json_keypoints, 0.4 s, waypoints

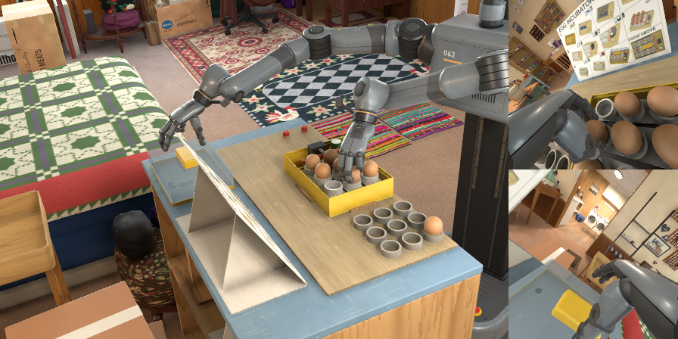R 735 -572 902, 17 -5 -98, 93 -31 18, 96, tips 17 -13 122, 29 106 123, 6 107 125, -13 40 67. L 505 -113 876, -2 0 -100, -94 -33 2, 38, tips 17 -18 123, 26 -72 125, 6 -74 125, -13 -42 57. Base. Camera 1538 758 1704, -54 -67 -51, -74 66 -9
{"right": {"points": [714.5, -565.4, 1020.0, 680.8, -553.8, 891.6, 789.1, -589.8, 912.3], "thumb": [17.2, -12.9, 121.9], "index": [29.1, 106.0, 123.1], "middle": [5.6, 106.7, 124.7], "ring": [-13.1, 40.3, 66.5]}, "left": {"points": [506.9, -112.3, 996.1, 477.4, -122.3, 876.6, 532.4, -102.9, 875.6], "thumb": [16.7, -18.0, 123.4], "index": [25.8, -71.7, 124.6], "middle": [5.6, -73.8, 124.9], "ring": [-13.5, -42.0, 56.8]}, "base": [0.0, 0.0, 0.000]}

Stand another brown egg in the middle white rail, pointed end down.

{"right": {"points": [714.4, -565.3, 1020.1, 680.7, -553.7, 891.7, 789.0, -589.7, 912.4], "thumb": [17.3, -13.0, 122.1], "index": [29.1, 106.0, 123.0], "middle": [5.6, 106.7, 125.1], "ring": [-13.2, 40.3, 66.6]}, "left": {"points": [507.3, -112.4, 995.8, 472.3, -124.4, 876.4, 538.3, -101.1, 875.2], "thumb": [16.7, -13.2, 123.4], "index": [26.9, -79.6, 124.5], "middle": [5.6, -80.4, 124.8], "ring": [-13.4, -41.1, 60.3]}}
